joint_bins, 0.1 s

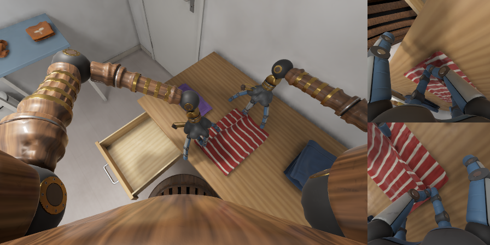R joints 70 68 -104 97 88 -84 78, 556 -357 819, -25 29 -93, 60 -71 -38, 0, tips 0 0 176, 115 0 177, 11 6 181, -116 0 177. L joints 22 75 -117 116 81 -56 -46, 370 -98 820, -31 -26 -91, 70 60 -40, 0, tips 0 5 179, 116 0 177, -4 -7 183, -116 0 177. Torso joints 369. Base. Head 0 63. Camera 100 -3 1593, 45 0 -89, 0 -100 0

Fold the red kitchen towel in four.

127 128 128 127 128 128 128 0 128 128 128 128 128 128 128 128 128 128 128 128 130 127 128 126 131 129 123 0 128 128 128 128 128 128 128 128 128 128 128 128 128 128 128 128 128 128
